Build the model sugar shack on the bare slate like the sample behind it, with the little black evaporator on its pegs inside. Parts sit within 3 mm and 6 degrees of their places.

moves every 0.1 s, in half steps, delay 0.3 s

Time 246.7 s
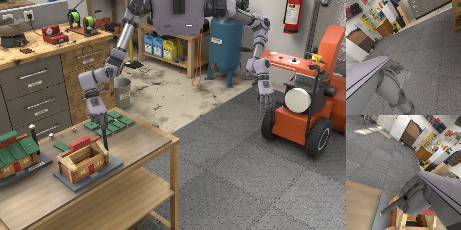C530 R418708586503600494545493411007t515537623i522559625m505559624r488543555l472540551e418675688 L621729676500600500494500600096t515512623i526395624m505394625r484394622l460398603e632644772

R504530504t503518494i499487495m500491496
R502526502t502515495i499489496m500493497
R498518500t502514495i499490496m500494497
R498512500t501510497i499493498m500496498
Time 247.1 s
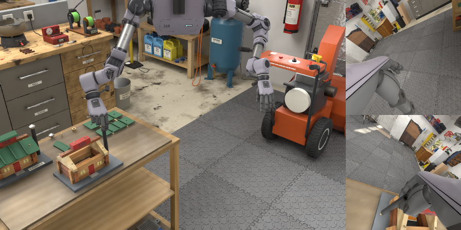C530 R418709587502600493545493411008t515536623i522559625m505559624r488543555l472540551e419676689 L621729676500600500494500600096t515512623i526395624m505394625r484394622l460398603e632644772

Rt500504499i500497499m500498499
Rt500499500i500500499m500501500
Ri500500499
Ri500501500m500501500
